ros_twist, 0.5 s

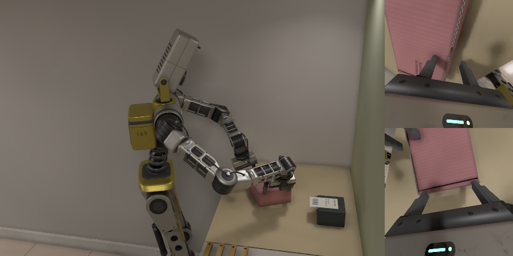R 505 -191 884, -4 51 -86, 100 7 0, 105. L 412 -47 876, 26 2 -97, -96 -8 -26, 55. Base. Camera 46 -1762 1897, 6 92 -39, 99 -9 -6

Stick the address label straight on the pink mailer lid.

right_twist: {linear: {x: 0.021, y: -0.034, z: 0.073}, angular: {x: -0.11, y: -0.35, z: -0.13}}
right_gripper: {position: 0.035}
left_twist: {linear: {x: 0.058, y: 0.038, z: 0.084}, angular: {x: -0.02, y: 0.18, z: 0.00}}
left_gripper: {position: 0.000}
cmd_vel: {linear: {x: 0.000, y: 0.000}, angular: {z: 0.000}}
